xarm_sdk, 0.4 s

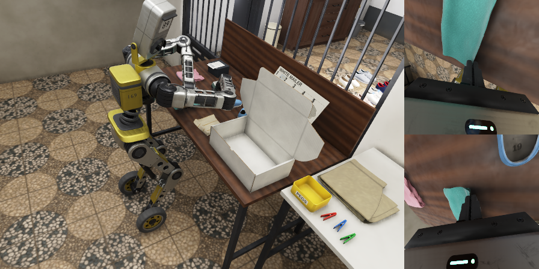R 493 14 818, 1 43 -90, -2 -90 -43, 2. L 255 20 816, 1 43 -90, -2 -90 -43, 2. Base. Camera -437 -1236 1824, 44 63 -64, 86 -51 8
right.set_servo_cartesian([493.4, 13.5, 817.7, -154.5, 0.0, -1.5])
right.set_gripper_position(15)
left.set_servo_cartesian([254.6, 20.1, 816.5, -154.6, 0.1, -1.3])
left.set_gripper_position(15)
base.move(0.0, 0.0, 0.0)

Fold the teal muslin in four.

right.set_servo_cartesian([492.5, -10.8, 800.7, -148.5, 0.2, -1.5])
right.set_gripper_position(1)
left.set_servo_cartesian([254.0, -5.0, 799.9, -148.4, -0.2, -1.2])
left.set_gripper_position(0)
base.move(-0.1, 0.0, 0.0)
